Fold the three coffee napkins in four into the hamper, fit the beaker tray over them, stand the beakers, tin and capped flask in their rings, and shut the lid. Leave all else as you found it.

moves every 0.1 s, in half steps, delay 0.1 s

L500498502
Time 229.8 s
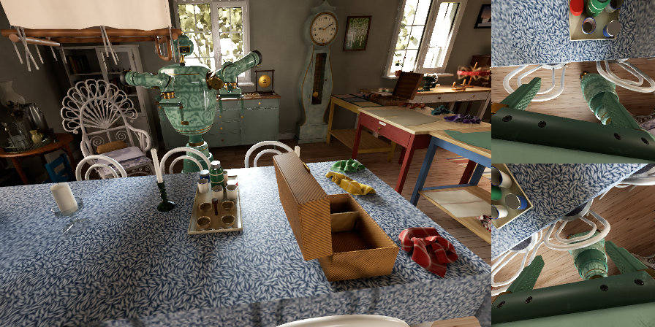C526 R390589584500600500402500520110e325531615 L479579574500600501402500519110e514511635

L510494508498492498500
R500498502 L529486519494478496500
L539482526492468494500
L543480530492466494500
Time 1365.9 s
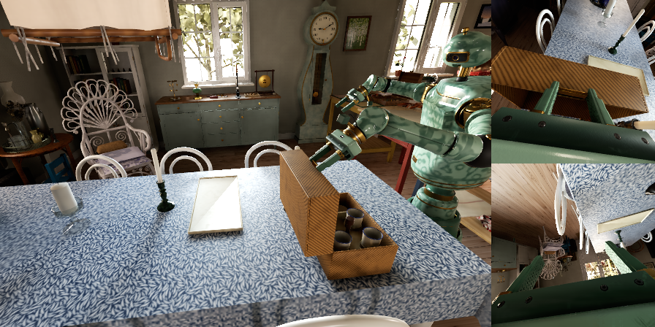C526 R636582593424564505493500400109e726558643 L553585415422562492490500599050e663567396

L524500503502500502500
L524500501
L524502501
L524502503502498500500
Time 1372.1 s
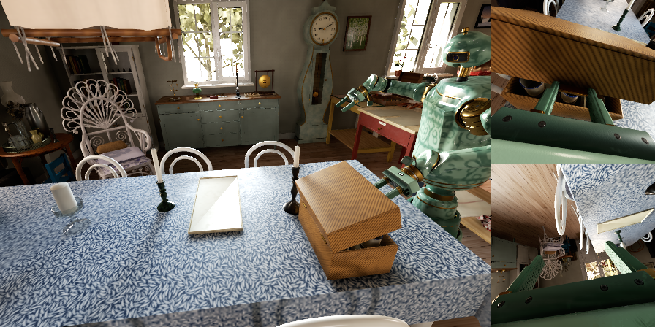C526 R636582593424564505493500400109e726558643 L609621421418556491489500599050e696554379

L504514502
L504520502500498500500
L506520502
L504520502
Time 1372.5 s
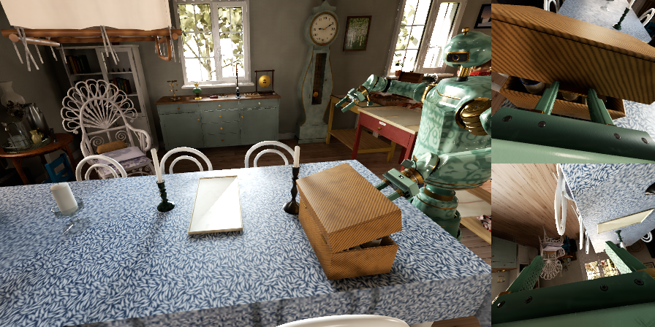C526 R636582593424564505493500400109e726558643 L610624421418556491489500599050e695555379

L504520502
L504520502
L504520502
L502520502
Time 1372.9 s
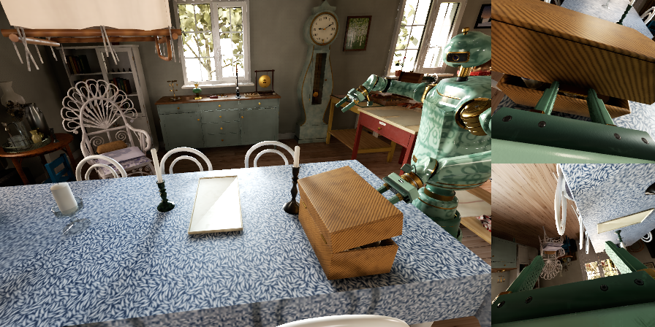C526 R636582593424564505493500400109e726558643 L611629421418556491489500599050e693557380

L502518502
L502518502500500500500
L502520502
L502520502
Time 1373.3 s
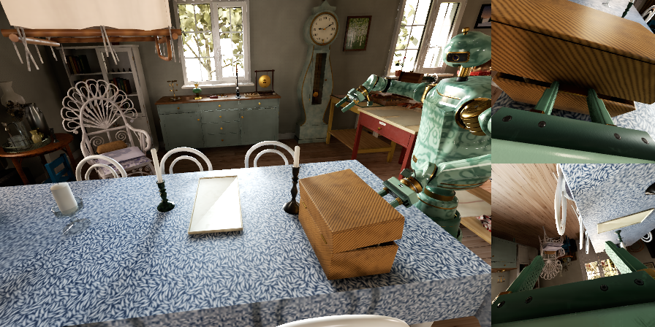C526 R636582593424564505493500400109e726558643 L612633421417556491489499599050e692558380

L500518502
L500512502
hold
hold
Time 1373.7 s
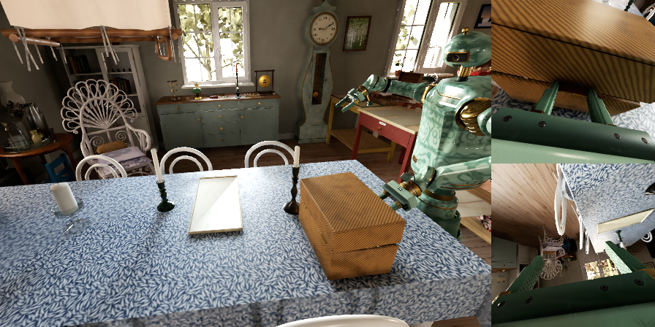C526 R636582593424564505493500400109e726558643 L612636421417556492489499599050e690559380

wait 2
L498500502
L498502502
L498504502
L498504502
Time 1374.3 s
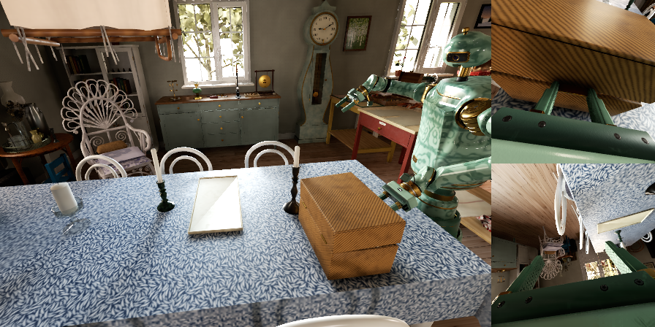C526 R636582593424564505493500400109e726558643 L612637421418556492489499599050e690560380

L498504502
L498504502
L498504502
L498504502
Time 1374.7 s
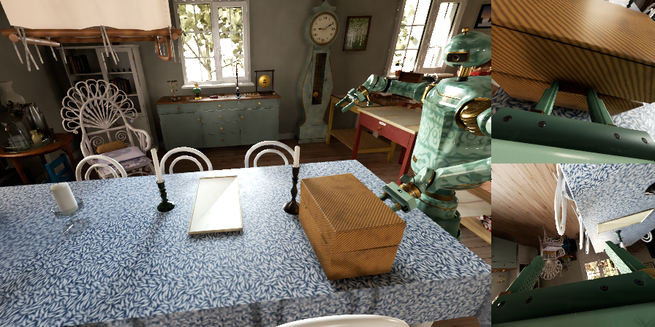C526 R636582593424564505493500400109e726558643 L613638421418556492489499599050e690560380

L498504502
L498504502
L498504502
L498504502
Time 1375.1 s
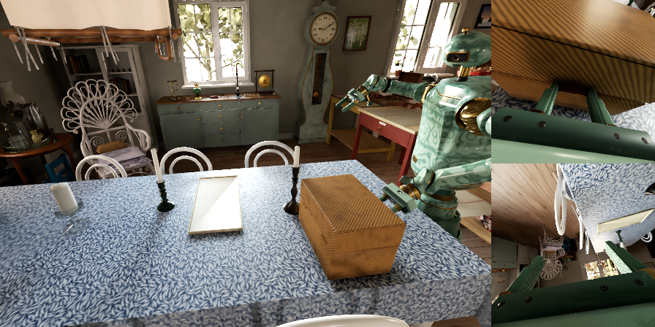C526 R636582593424564505493500400109e726558643 L613639421418556492489499599050e689561381

L498506502
L498506502
L498504502
L500500500
hold
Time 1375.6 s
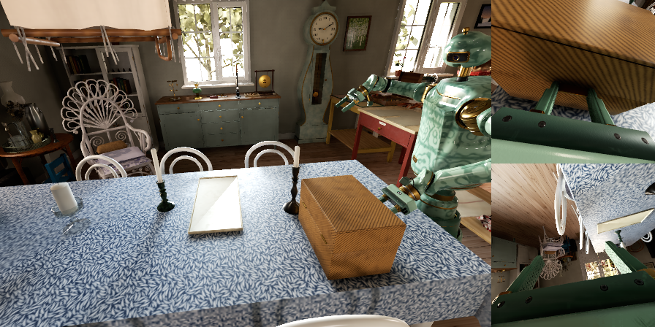C526 R636582593424564505493500400109e726558643 L613640421417556491489500599050e688562381

L498500502
hold
hold
hold
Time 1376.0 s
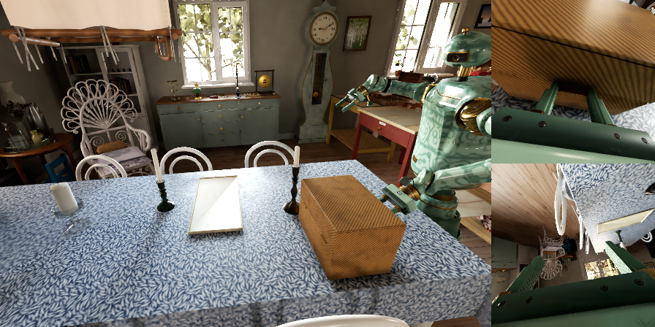C526 R636582593424564505493500400109e726558643 L613640421417556491489500599050e688562381

L500500500500500500500
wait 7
L500500500500500500520
hold
hold
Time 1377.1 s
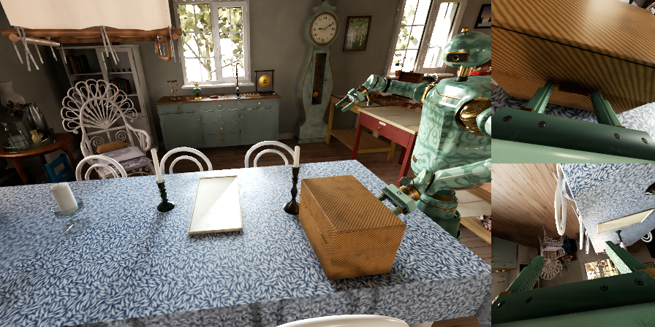C526 R636582593424564505493500400109e726558643 L613640421417556492490500599070e688561381

hold
L502498500500500500540
L510492502500498500500
L520484503
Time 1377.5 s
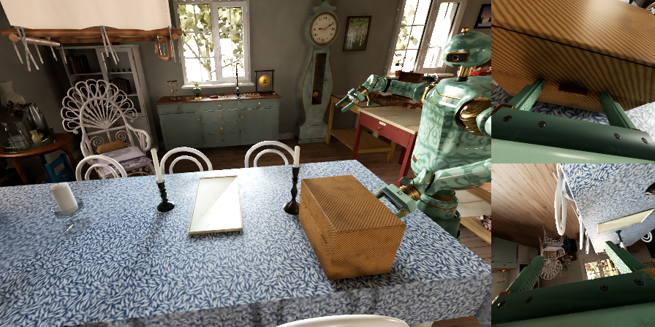C526 R636582593424564505493500400109e726558643 L613640421418556491489500599110e689561381

L528480503
L530480501498502498500
L534480490498512496500
L541480476500524494500
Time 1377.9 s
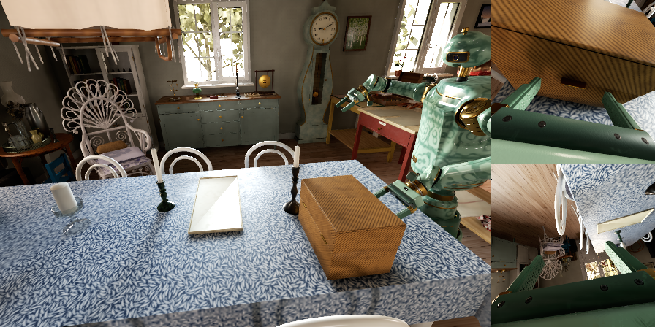C526 R636582593424564505493500400109e726558643 L619636421418557492490500600110e692558380

L547480468500532492500
L549478468498534490500
L547478468498534490500
L547480468498534490500
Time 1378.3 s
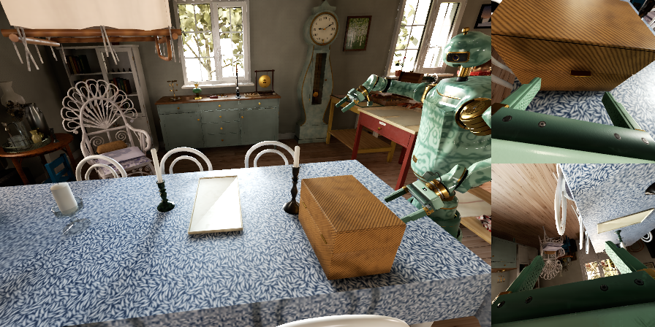C526 R636582593424564505493500400109e726558643 L628632415422561509513501599110e705544379

L549480466498534490500
L549480466498530490500
L533490476500520492500
L514498489
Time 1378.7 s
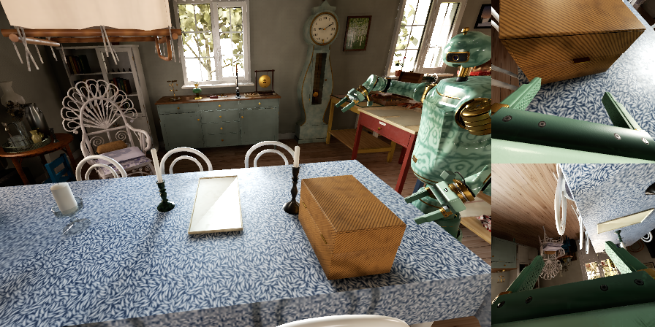C526 R636582593424564505493500400109e726558643 L638627408430567525535501594110e724539381

L500500498500502500500
hold
hold
hold
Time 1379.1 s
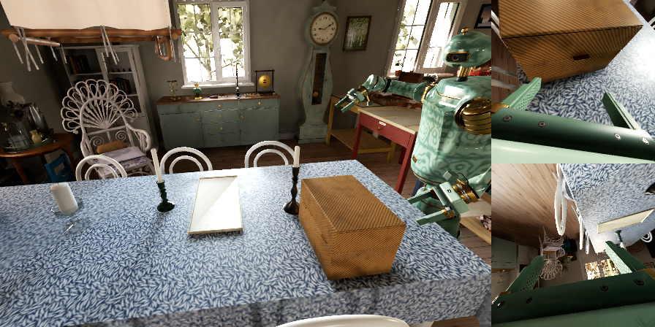C526 R636582593424564505493500400109e726558643 L639628408431567527537501593110e729541381

hold
hold
hold
hold
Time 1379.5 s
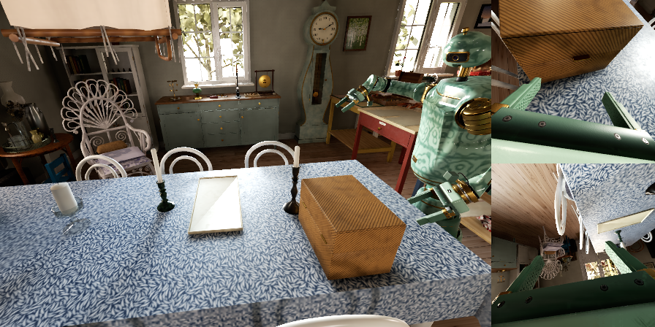C526 R636582593424564505493500400109e726558643 L639627408431567527537501593110e728541381

hold
hold
hold
hold
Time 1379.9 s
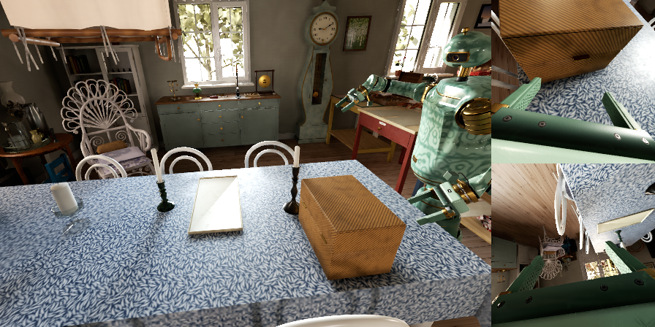C526 R636582593424564505493500400109e726558643 L639627408431567527537501593110e728541381

done
